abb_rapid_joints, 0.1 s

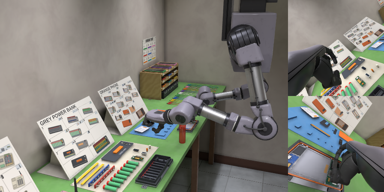R joints -29 10 107 -10 -44 31, 307 -352 21, 0 0 -100, 95 -32 0, 14, tips 15 26 108, 22 65 110, 5 45 65, -12 42 57, -28 40 52. L joints -21 15 129 36 -42 -22, 428 230 203, 45 -21 -87, -79 36 -50, 10, tips 16 -29 108, 22 -64 110, 5 -43 74, -11 -40 66, -27 -37 59. Torso joints 682. Base. Camera 144 1484 758, 23 -93 -30, -97 -23 -2
T_ROB_R: MoveAbsJ [-29.4,10.3,107.2,-9.7,-44.0,31.5], vmax, fine, tool0;
T_ROB_R: g_MoveTo 13.9;
T_ROB_R: Set_thumb [15.1,25.8,108.3];
T_ROB_R: Set_index [22.5,64.7,109.6];
T_ROB_R: Set_middle [5.0,44.7,64.6];
T_ROB_R: Set_ring [-11.7,41.9,57.2];
T_ROB_R: Set_little [-27.6,39.6,51.7];
T_ROB_L: MoveAbsJ [-21.4,14.9,129.2,35.6,-42.2,-21.9], vmax, fine, tool0;
T_ROB_L: g_MoveTo 10.3;
T_ROB_L: Set_thumb [15.5,-28.6,108.2];
T_ROB_L: Set_index [22.5,-64.4,109.7];
T_ROB_L: Set_middle [5.0,-43.5,74.3];
T_ROB_L: Set_ring [-11.3,-40.3,65.5];
T_ROB_L: Set_little [-27.0,-37.4,59.3];
Set_torso [682.4];
Set_base [0.0,0.0,0.0];

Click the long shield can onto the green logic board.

T_ROB_R: MoveAbsJ [-29.2,10.2,106.5,-9.8,-43.5,31.5], vmax, fine, tool0;
T_ROB_R: g_MoveTo 0.0;
T_ROB_R: Set_thumb [16.0,29.1,107.0];
T_ROB_R: Set_index [22.5,61.3,108.2];
T_ROB_R: Set_middle [5.0,44.8,64.6];
T_ROB_R: Set_ring [-11.5,41.9,57.1];
T_ROB_R: Set_little [-27.3,39.3,51.9];
T_ROB_L: g_MoveTo 10.6;
T_ROB_L: Set_thumb [15.4,-27.9,108.4];
T_ROB_L: Set_index [22.7,-64.5,109.7];
T_ROB_L: Set_middle [5.0,-43.5,74.4];
T_ROB_L: Set_ring [-11.5,-40.3,65.2];
T_ROB_L: Set_little [-27.5,-38.2,58.9];
Set_base [-0.2,0.0,0.0];
